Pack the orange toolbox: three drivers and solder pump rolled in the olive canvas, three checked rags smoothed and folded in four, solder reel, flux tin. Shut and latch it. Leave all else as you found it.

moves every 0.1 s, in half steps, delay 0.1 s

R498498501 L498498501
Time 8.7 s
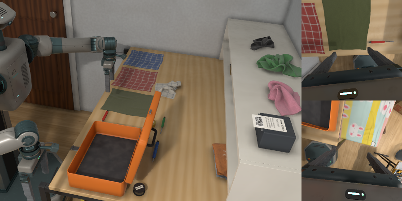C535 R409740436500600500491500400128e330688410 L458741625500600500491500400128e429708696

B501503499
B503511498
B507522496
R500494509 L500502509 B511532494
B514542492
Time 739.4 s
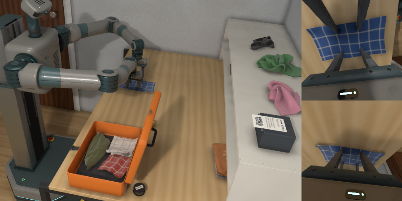C535 R492768665509589545402500520068e462690555 L496769687500600498402500519068e447697757

hold
R498502501500500500490 L497504499500502500490
R498504501500500500490 L497504499500502500490
R498504501500500500490 L497504499500500500490
R498504501500500500490 L499506498500500500490
R498506501500500500490 L498506496500500500490
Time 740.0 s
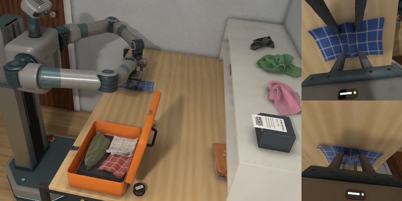C535 R492768665509589545402500520049e462690555 L496769687500600499402500520038e447697757

R497506499500500500490 L497504499500500500490
R497506499500500500490 L497504499500500500490
R497506499498500501490 L497506499498500501490
R497506499498500501490 L497506499500500500490
R497506499498500501490 L497504499500500500490
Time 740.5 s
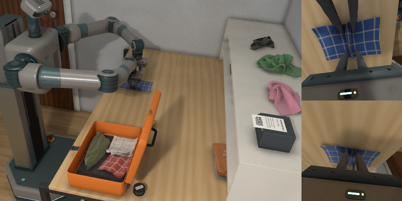C535 R492768665509589544402500520024e462690555 L496769687500600499402500519019e447697757

R497506499500498500490 L497504499500500500494
R497506499500498500494 L497506499
hold
hold
L497504499
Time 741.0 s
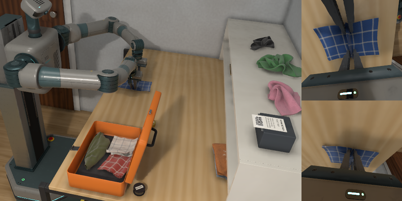C535 R492768665509589545402500519015e462691555 L496769687500600499402500519014e447697757

hold
hold
R498504496 L497502499
R498502496 L497498499
R498500496
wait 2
R496500497500500500493 L497498499500500500493
R496500497500500500493 L497498499500500500493
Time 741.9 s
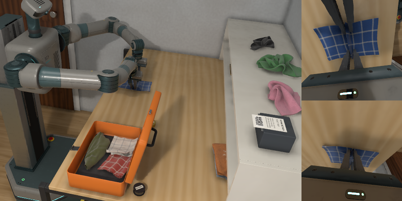C535 R492768665509589545402500519006e462690555 L496769687500600498402500519013e447697757

L497498499500500500493
R498502496
hold
hold
L499500498
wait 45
R498498496 L499496498
R498496496 L499494498
R499490498 L499488498
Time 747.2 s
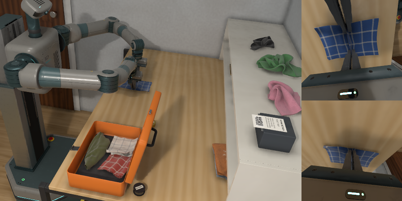C535 R492768665508589545402500519006e462690555 L496769687500600498402500519004e447697757

R497482499 L497480499
R497474499 L497474499
R496472497 L497470499
R496470497499500498495 L497470499
R497470499 L499470498
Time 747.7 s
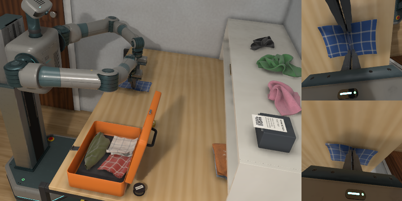C535 R492764665508589545402500519004e462688554 L496765687500600498402500520004e447695757

R497470499 L499472498
R497474499 L499474498
R497480499 L499480498
L497486499
R499492498
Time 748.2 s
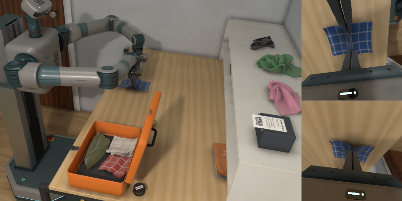C535 R492759665509589544402500519004e462685554 L496760687500600498402500519004e447694757

R499496498
hold
hold
R496494497 L499494498
R496488497 L499486498
R496474497 L499474498
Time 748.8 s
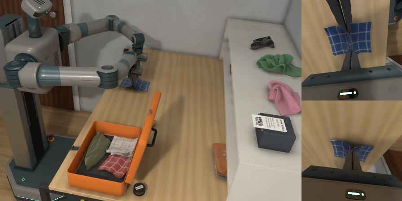C535 R492757665509589544402500519004e462684554 L496758687500600498402500519004e447693757

R497464499498502501500 L496464497
R497456499 L496456497
R496452500 L497452499
R497448499 L499450498
R497448499 L499448498
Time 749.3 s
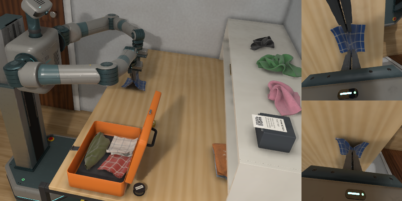C535 R492748665509590543402500520004e461679554 L496749687500600498402500519004e447691757

R496446497 L498448496
R496446493 L497446495
R495444487 L497444486e512476489
R493444479 L495444478
R495442469 L494442467
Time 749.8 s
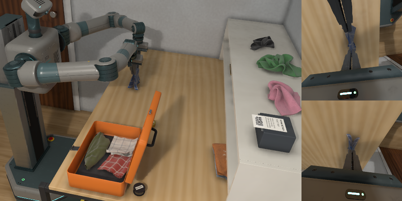C535 R491736663509590543402500520004e461672552 L496737684500600498402500519004e449686755

R493442461501500502500 L493442461
R492440456 L491440457
R490442456 L491442453
R490450448 L489450449
R487460441 L488460440
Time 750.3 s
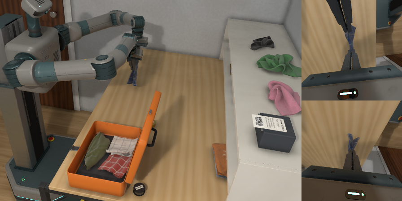C535 R490726654509589544402500520004e459665543 L494726676500600498402500519004e455681749

R487470430 L485472431e538478452
R483480423e481490431 L485480422
R482486419 L483486418
R482486419 L483486418
R482488419 L482488419
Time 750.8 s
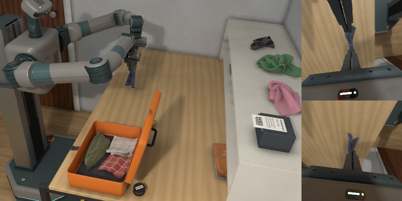C535 R487721638509589544402500520004e454663528 L492722660500600499402500519004e464676738

R483488418 L481488417
R482490416 L482488416
R482490416 L482488416
R482490416 L482488416
R482488416 L482488416e532484428
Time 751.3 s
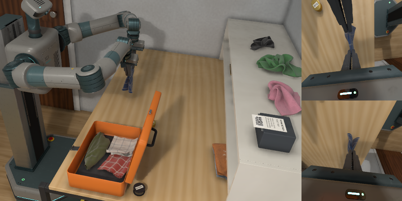C535 R484719619509589544402500520004e448663511 L488720640500600499402500519004e472674723

R482488416 L482488416e529482428
R481488417 L482490416
R483488418 L481490417
R482488419 L483490418
R483488418e455506438 L483488418
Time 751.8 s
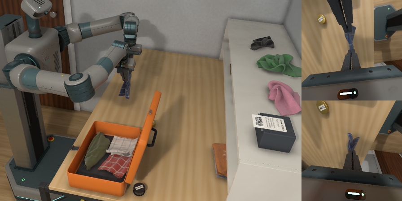C535 R481717602509589544402500520004e439665496 L485718624500600499402500519004e478670707

R482490419e451502438 L483488418
R483490418e450504441 L482488419
R482490421 L482490421
R483488425 L483490425
R484490432 L484490432
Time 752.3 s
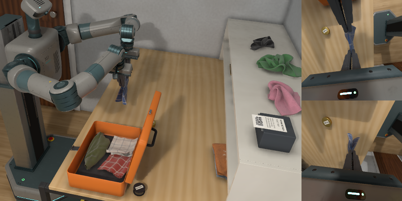C535 R477714583509589544402500520004e428666483 L482716605500600499402500519004e481667690

R488492448 L488492448
R493494465 L492494464
R496496484
hold
L498498501
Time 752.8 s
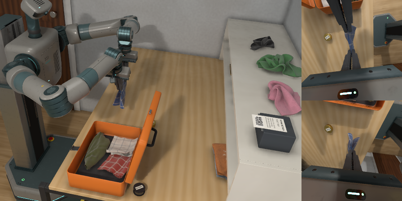C535 R476714577508589544402499520004e423667478 L480715598500600499402500519004e482666682

hold
hold
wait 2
R497498504 L498498505
L498500505
R498498505
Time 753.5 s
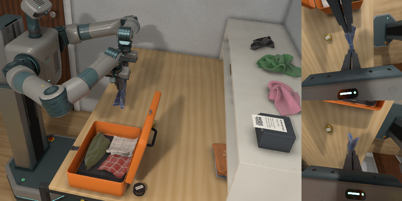C535 R476714577508589544402499520004e423667478 L480715598500600498402500519004e482666682

hold
hold
R498498501
hold
hold
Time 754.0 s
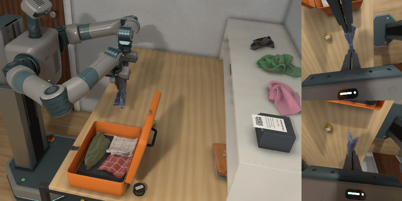C535 R476714577508589544402499520004e423667478 L480715599500600498402500519004e482666683

hold
hold
hold
hold
hold
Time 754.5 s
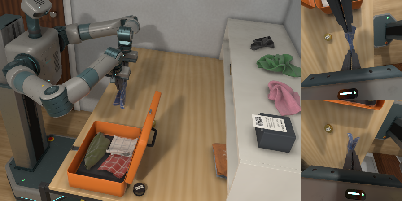C535 R476714577508589544402499520004e423667478 L480715599500600498402500519004e482666683

R496498493 L495498496
R493498483 L493498483
R487498464501500502500 L487496464501500502500
R481498444 L483496443500500504500e499492444
R477498428502500504500 L478496430
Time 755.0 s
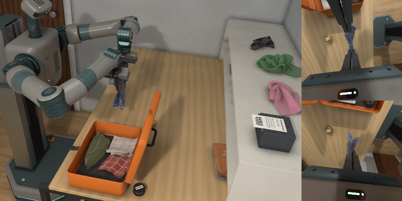C535 R474714570508589544402499520004e419668475 L479715592498600499402498519004e482666677

R477496419500498504500 L475496420500500504500
R476496417501498506500 L474496418500500504500
R475496416e447512465 L475496416500500504500
R475498416501500506500e442510463 L476496417500500504500
R475498416 L475496416500500504500
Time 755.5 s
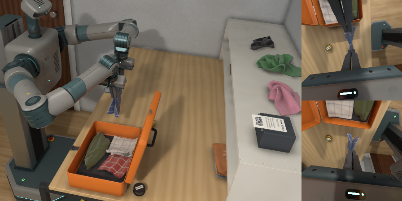C535 R469713551504589546402495519004e406672466 L474714573494600500402494519004e480664659

R475498416501500506500 L475494416500500504500
R475498416 L476496417500500504500
R476498417499500507500 L474496418500500504500
R475500420499500507500 L475500420498500505500
R477504424501500511500 L475504425500500509500
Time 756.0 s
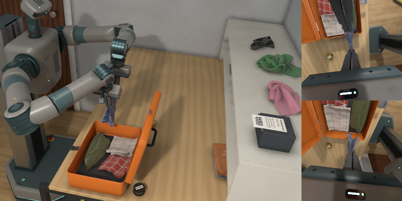C535 R464714533500588547402490519004e395675460 L469714555490599501402490519004e475664639

R477510428503500514500 L478512430500500513500e469512417
R478518434503500519500 L478518434502500517500
R479524439502498521500 L479524439503500519500
R480528445502498521500e496512497 L480526445502500521500
R480528450502500521500e502510499 L481530451502500521500
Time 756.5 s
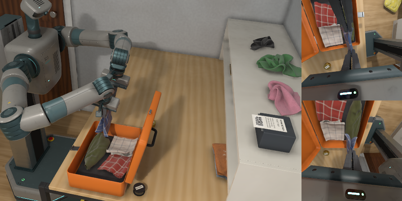C535 R460718520489586549404478518004e390678457 L465718542477597503405477519004e468668623

R484532461501500520500e505508502 L484532461502500517500
R489534474501500518500 L486534474503500514500
R493538488500500513500 L491538487502500512500
R497536495501500511500 L498538496501498511500
R500538500500500509500 L501538502
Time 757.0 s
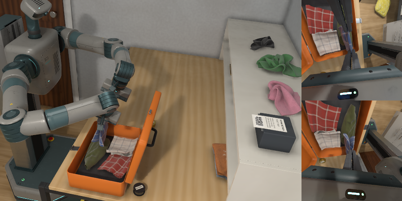C535 R458727513478583551408465518004e391681458 L463727535465593505408465518004e464676614

R503534501 L504536503500500504500
R505530502 L505530502
R507526501 L507528501
R511524499 L509524500
R515522499 L513522500499500498500
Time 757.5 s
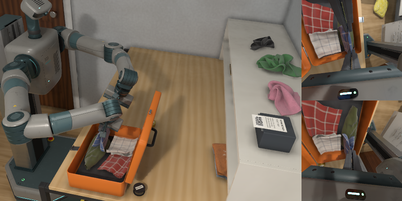C535 R460733513477583551409463518004e393684458 L464734535463593505409463518004e463681613

R520520499500500496500 L520520499500500496500
R526518497499500494500 L524518498499500494500
R528518496498500492500 L526518497498500492500
R530518497498500492500 L530516497498500492500
R532518496498500492500 L532518496497500490500
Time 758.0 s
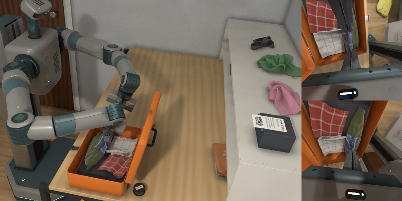C535 R466738512480584550407467518004e396685459 L470738534467594505408467519004e462683611

R532518496499500489500 L532518496497500490500e488494486
R532518496498500488500 L532520496498500488500
R532518496497502486500 L533518498497500486500
R534518495497502486500 L532520496496500484500e496498493
R534520495497500486500 L532520496496500484500e496500493
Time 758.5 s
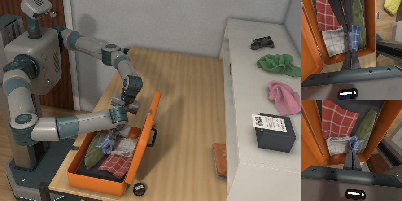C535 R474743510488586549405476519004e398687460 L478743532477597503405477519004e461682610

R532520496497500486500 L530518497497500486500
R528518496497500486500 L528518496498500488500
R520512496 L520512499497498490500
R515506499498500492500 L513508500498498492500
R507502501
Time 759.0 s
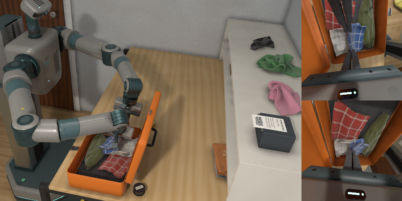C535 R479746509494588548403484519004e399688460 L483747531484599501403484519004e461682610

hold
hold
hold
R501500502499500498500 L501500502499500498500
R505504502500500496500 L504504503498502496500
R512510501498500492500 L510510501498502492500
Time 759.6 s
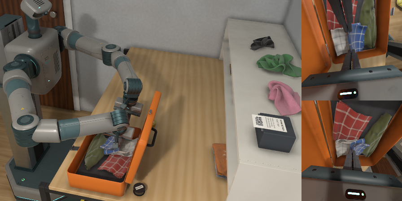C535 R480747509496588547403486519004e399688460 L484747531485599501403485519004e462682610

R515516499498500488500 L516516500498500488500
R520520499497500486500 L521522498496500484500
R523522497498500483500 L524524498496500484500
R524522498496502484500 L524524498496500484500
R523522497496502484500 L522522499497500486500
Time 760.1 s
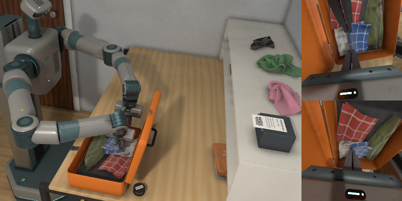C535 R484751509504589546402494519004e398691460 L488752530494600499402495520004e463683612

R521522498497500486500 L520522499498500488500
R519520497499500489500 L518522499499500489500
R517520498498500492500 L518520499498500492500
R517520498498502492500 L515520499498500492500
R516518500498500492500e509506504 L515518499498500492500
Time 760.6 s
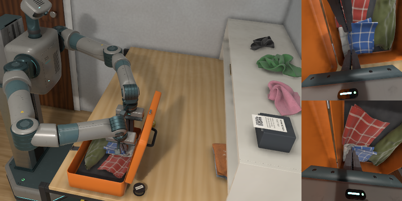C535 R489756508511589544402503519004e398693460 L493757529503600498402503520004e463686612

R513516500498500492500e511502503 L512516501
R510512501e509504504 L509512500497500495500
R507508501e506508503 L505508502
Re506504503 L504500503
hold
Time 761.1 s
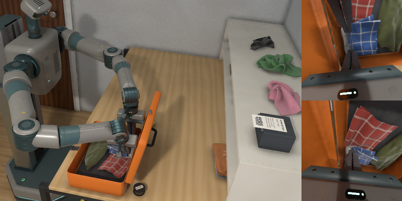C535 R492759507515589543402507519004e398693460 L496760529506600497402507520004e464687612

hold
hold
hold
hold
R499498503500500500515 L497498504500500500512
R498498501500500500513
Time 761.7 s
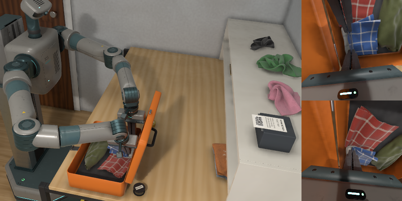C535 R492760507515589543402507519019e398693460 L496760529506600496402507519017e464687612

hold
hold
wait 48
R499496503499500498500 L499496503
R502494504 L501494502501500497500
R504490503498500496500 L503490501
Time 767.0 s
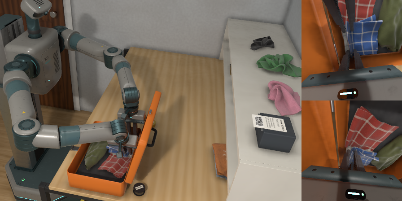C535 R492760507515589543402507519017e398693460 L496760529507600497402507519016e463687612

R505484502498500496500 L505486502500500496500
R505480502499500494500 L506482503499500494500
R505476502499500494500 L506476503499500494500
R504472503 L504472503
R499468503498500496500 L499468503498500496500
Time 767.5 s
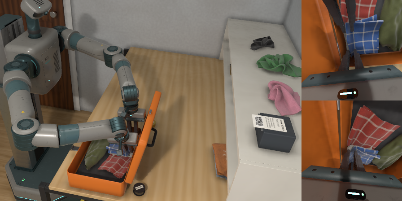C535 R493756507518589543402511519017e398692460 L498757529510599497402511519016e464685612

R493462504 L493464504
R488458507500500500500 L486458508
R480452509 L479452511501500502500
R472448511502500504500 L471448513502500504500
R465446514501500506500 L465446514501500506500
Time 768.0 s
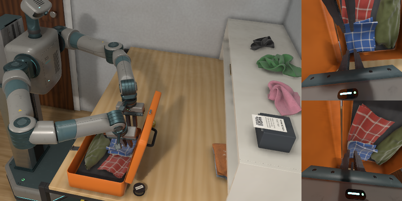C535 R490746508518589543402511519017e395689459 L494747530510599497403511520016e465679615

R460444519501500506500 L459444517501500506500
R457444521500500509500 L457444521500500509500e506468515
R454446525501500511500 L454444525503500510500e503468514
R452448526502498512500 L452450526502500512500e504470516
R457454525503500510500 L455454526504500512500e503480510
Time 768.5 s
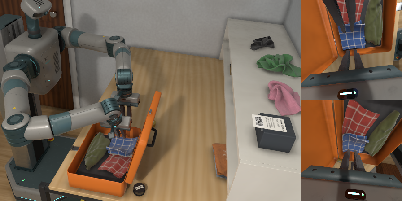C535 R480734513512589543402504519017e392685458 L485735534504600498402504519016e467672620

R466464521502500508500 L466466521503500510500e501486511
R476474515501500506500 L476476515501500506500e501494502
L486486508
hold
L497496504
